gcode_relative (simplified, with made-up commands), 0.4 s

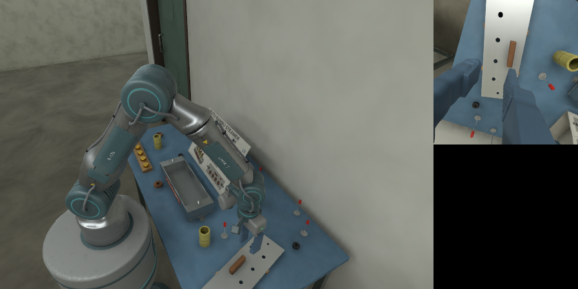R 433 -256 211, 0 0 -100, -16 99 0, 38. Base. Camera 87 -680 1009, 38 70 -60, 88 -47 1

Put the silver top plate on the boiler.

G91 G1 X-1.3 Y4.3 Z-6.8 A0.0 B0.1 C1.5 S37.8
M100 (base) -0.1 0.4 0.0
